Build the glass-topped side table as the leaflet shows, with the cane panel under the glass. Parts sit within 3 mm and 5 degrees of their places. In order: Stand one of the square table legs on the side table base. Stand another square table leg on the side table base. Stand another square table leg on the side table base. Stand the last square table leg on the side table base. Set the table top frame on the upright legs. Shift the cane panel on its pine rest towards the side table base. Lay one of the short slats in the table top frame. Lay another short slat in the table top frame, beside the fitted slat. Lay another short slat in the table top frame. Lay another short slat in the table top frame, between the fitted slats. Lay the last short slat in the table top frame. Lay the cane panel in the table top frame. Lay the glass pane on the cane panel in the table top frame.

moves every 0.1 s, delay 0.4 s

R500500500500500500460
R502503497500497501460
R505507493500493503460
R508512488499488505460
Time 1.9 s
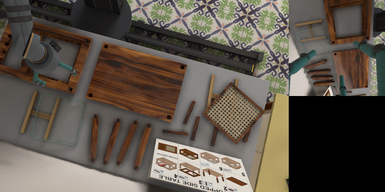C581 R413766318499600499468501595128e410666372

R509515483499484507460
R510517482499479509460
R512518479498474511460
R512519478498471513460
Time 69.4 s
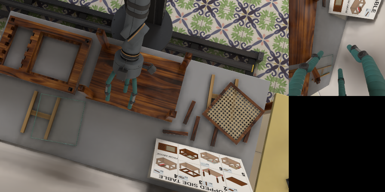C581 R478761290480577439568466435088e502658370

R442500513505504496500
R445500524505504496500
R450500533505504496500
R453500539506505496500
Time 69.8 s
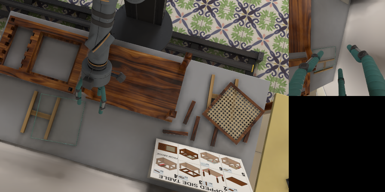C581 R451761286480582447563469428088e481659364

R454500542506505496500
R454500543506505496500
R454501543506505496500
R455501543507505496500
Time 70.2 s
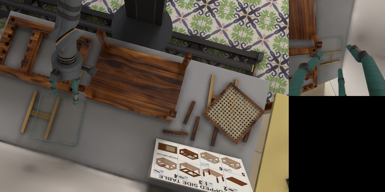C581 R425762297482588457555473421088e460659369

R455501543507505496500
R455501544506505496500
R454501544506504496500
R455501544507504496500
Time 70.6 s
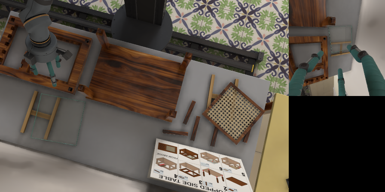C581 R407762314484592465549477416088e448659377

R455501543507505497500
R456504542506505497500
R458511540506505497500
R463523536506505497500
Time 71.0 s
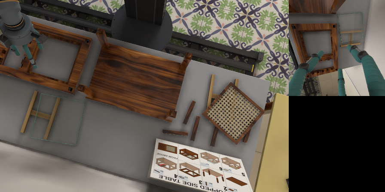C581 R385762335489597476541483410088e435661384

R473539526506504497500
R483551516505504498500
R492558507505504498500
R498560502505503498500
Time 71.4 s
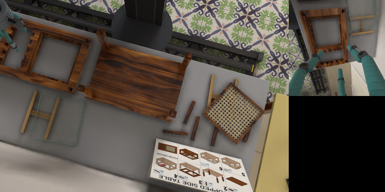C581 R366765353493599486533489406088e420667388

R501561499504503499500
R501557498503503500500
R501547499503502500500
R501533499502501500500
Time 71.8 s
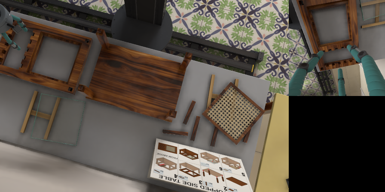C581 R360788360499600495527495404088e406679386

R501516498
hold
hold
hold
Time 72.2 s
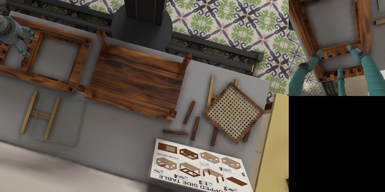C581 R360811360501600500524500403088e398695380

R500511498
R500522497
R500527496
R500525497499500500500
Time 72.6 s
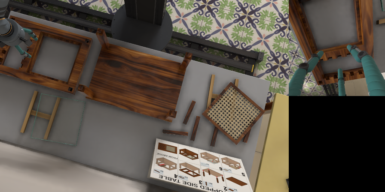C581 R360813359500600500524500403088e398698379

R500522498
R500520500
R499518499
R500515500
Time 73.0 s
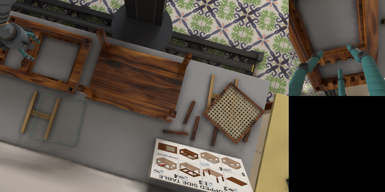C581 R360822358501600500524500403088e396704377

R500511500
R500508500
R499504500
R500502500
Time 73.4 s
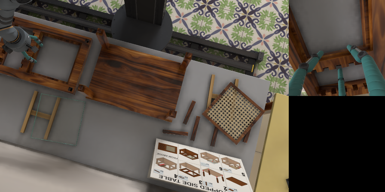C581 R360830358501600500524500403088e394711376

hold
R501500500500500500460
R500499500500500500460
R500500500500500500460
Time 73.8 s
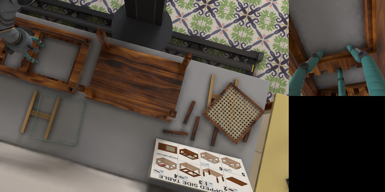C581 R360833358500600500524500403088e394715376

R500500500500500500460
R500500500500500500460
R500500500500500500490
R500500500500500500490
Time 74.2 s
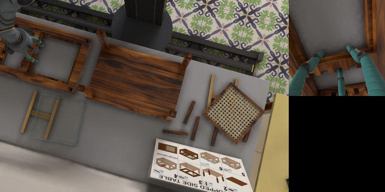C581 R360833358500600500524500403082e394714376

R500500500500500500490
hold
hold
hold
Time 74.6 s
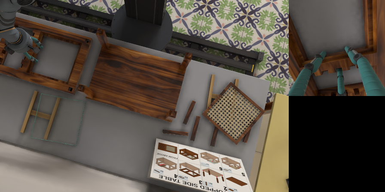C581 R360833358500600500524500403072e394714376

hold
R500489500
R500478500
R499466499
R501456500
R500450500
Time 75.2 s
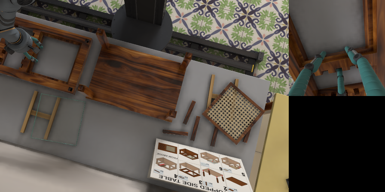C581 R360833358500600500524500403072e394714376

R500447500
R501446501
R501446501
R501446500
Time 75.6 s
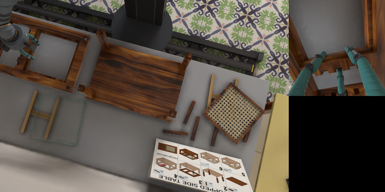C581 R360820358499600500524500403072e396705376

R501446500
R501446500
R500446500
R500446501
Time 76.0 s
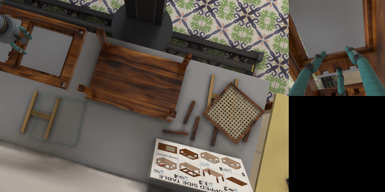C581 R360798358499600500524501403072e402690379

R500447501
R501451500
R501459499
R501475500
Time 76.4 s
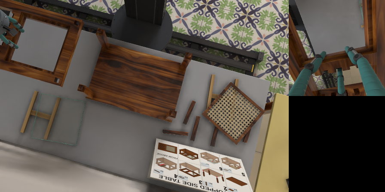C581 R360777358500600501524501403072e408680383

R501489501
hold
R502496500499500497500
hold
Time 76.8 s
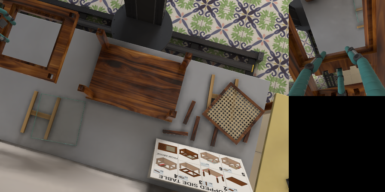C581 R360760358500600501524501403072e411675385

R501496501
hold
B500505500
B500513500
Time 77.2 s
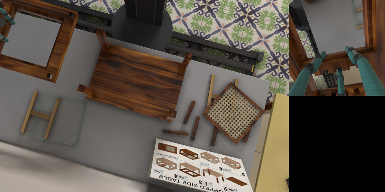C581 R360758358500600500524500403072e412675385

B500524500
R505494500499500498500 B500534500
B500542501
B499549501
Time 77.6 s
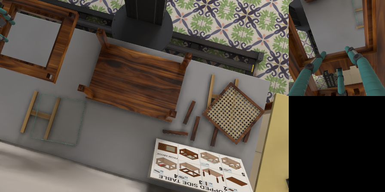C581 R360759357500600500524500403072e412675385

B499556500
B501561500
B501564501
B499567501
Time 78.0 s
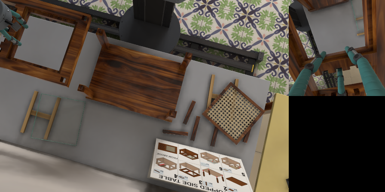C581 R376758353501600500524499403072e424675382

B499568500
B501568500
B501565501
B499562501
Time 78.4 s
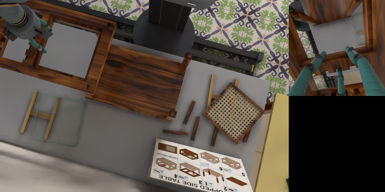C581 R402758345500600500524500403072e450675374

B500557500
B501551500
B500544500
B500536501
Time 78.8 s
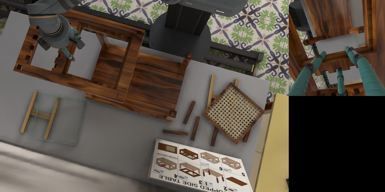C581 R427758338500600500524500403072e479675366

B500527500
B500517500
R500497502 B500508500
hold
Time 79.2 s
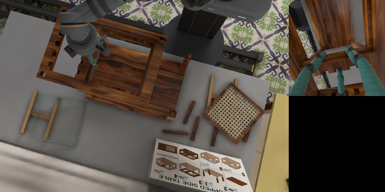C581 R452758331500600500524500403072e501675360

hold
hold
hold
hold
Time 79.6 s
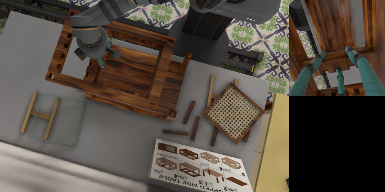C581 R458758329500600500525500403072e509675358

hold
hold
R506497500
R512500499
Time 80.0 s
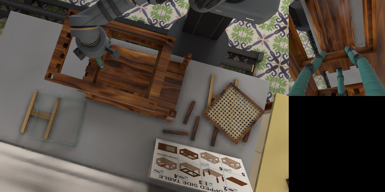C581 R457758330500600500524500403072e509675358

R525503495
R535504492
R540506489
R538507490500499496500
R531508492
